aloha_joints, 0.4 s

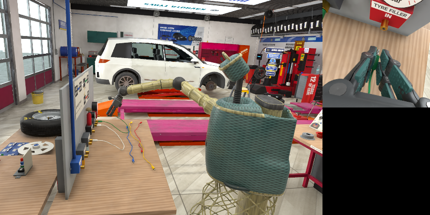R joints 118 47 46 69 119 48 -5, 992 -485 133, 48 13 -87, 27 -96 0, 12. Torso joints 516. Base. Camera 357 1366 725, 10 -96 -26, -99 -12 6
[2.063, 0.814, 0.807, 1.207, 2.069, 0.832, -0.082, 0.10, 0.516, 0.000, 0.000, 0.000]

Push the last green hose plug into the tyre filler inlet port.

[2.007, 0.760, 0.847, 1.104, 2.109, 0.853, -0.134, 0.00, 0.516, 0.000, 0.000, 0.000]
